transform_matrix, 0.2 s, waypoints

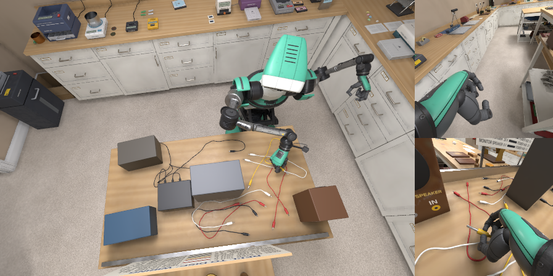R 607 -50 42, 33 24 -91, 57 -82 -1, 0, tips 18 36 106, 19 57 108, 7 45 63, -10 42 56, -22 41 51. L 251 453 144, 27 -39 -88, -82 -57 1, 14, tips 17 -26 106, 17 -68 108, 6 -43 74, -10 -40 66, -22 -39 59. Base. Camera 857 -451 1110, -43 0 -90, 11 99 -5
right matrix: 0.752 0.570 0.329 0.607 0.516 -0.821 0.243 -0.050 0.409 -0.013 -0.912 0.042; gripper: 0.000; thumb: 0.018 0.036 0.106; index: 0.019 0.057 0.108; middle: 0.007 0.045 0.063; ring: -0.010 0.042 0.056; little: -0.022 0.041 0.051
left matrix: 0.505 -0.821 0.266 0.251 -0.722 -0.571 -0.391 0.453 0.473 0.005 -0.881 0.144; gripper: 0.014; thumb: 0.017 -0.026 0.106; index: 0.017 -0.068 0.108; middle: 0.006 -0.043 0.074; ring: -0.010 -0.040 0.066; little: -0.022 -0.039 0.059
base: 0.000 0.000 0.000

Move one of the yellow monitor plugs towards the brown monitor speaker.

right matrix: 0.668 0.684 0.293 0.608 0.619 -0.729 0.292 -0.012 0.413 -0.014 -0.911 0.033; gripper: 0.001; thumb: 0.020 0.050 0.097; index: 0.022 0.041 0.097; ring: -0.011 0.042 0.056; little: -0.021 0.042 0.051
left ring: -0.010 -0.041 0.066; little: -0.021 -0.039 0.059
